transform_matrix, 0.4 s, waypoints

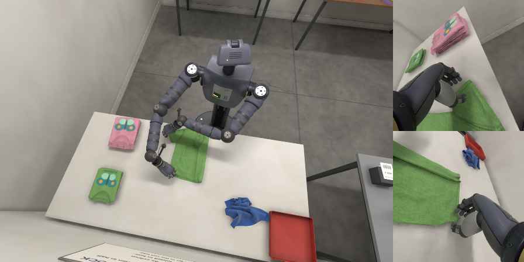R 668 -151 49, 0 0 -100, 18 98 0, 29, tips 15 25 124, 21 69 125, 4 69 125, -12 70 122, -28 72 110. L 405 -278 48, 0 0 -100, -45 89 0, 35, tips 15 -22 124, 21 -72 125, 4 -72 126, -13 -72 122, -28 -74 109. Base. Camera 857 113 1298, -39 -15 -91, -37 93 1
right matrix: -0.984 0.177 0.003 0.668 0.177 0.984 0.001 -0.151 -0.003 0.002 -1.000 0.049; gripper: 0.029; thumb: 0.015 0.025 0.124; index: 0.021 0.069 0.125; middle: 0.004 0.069 0.125; ring: -0.012 0.070 0.122; little: -0.028 0.072 0.110
left matrix: -0.891 -0.453 0.003 0.405 -0.453 0.891 0.004 -0.278 -0.004 0.002 -1.000 0.048; gripper: 0.035; thumb: 0.015 -0.022 0.124; index: 0.021 -0.072 0.125; middle: 0.004 -0.072 0.126; ring: -0.013 -0.072 0.122; little: -0.028 -0.074 0.109
base: 0.000 0.000 0.000

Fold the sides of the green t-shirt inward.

right matrix: -0.984 0.177 0.003 0.667 0.177 0.984 0.002 -0.150 -0.002 0.002 -1.000 0.017; thumb: 0.015 0.025 0.125; middle: 0.004 0.070 0.125; ring: -0.012 0.071 0.122
left matrix: -0.891 -0.453 0.002 0.406 -0.453 0.891 0.003 -0.281 -0.004 0.002 -1.000 0.016
